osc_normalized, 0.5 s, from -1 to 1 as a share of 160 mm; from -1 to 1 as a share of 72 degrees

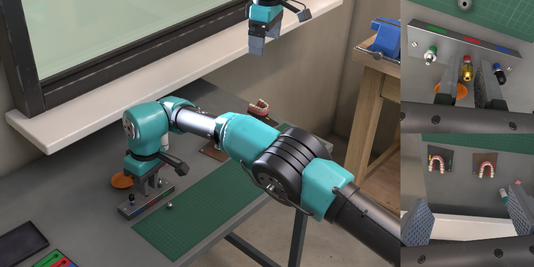R 677 -306 334, 0 0 -100, 0 100 0, 94. L 839 21 54, 5 2 -100, 15 99 2, 22. Camera 280 785 905, 38 -71 -60, -89 -46 -1

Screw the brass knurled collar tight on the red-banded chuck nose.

[0.000, 0.000, 0.000, 0.000, 0.000, 0.000, -1.00, 0.000, 0.000, 0.005, -0.038, -0.013, 0.792, 0.53]
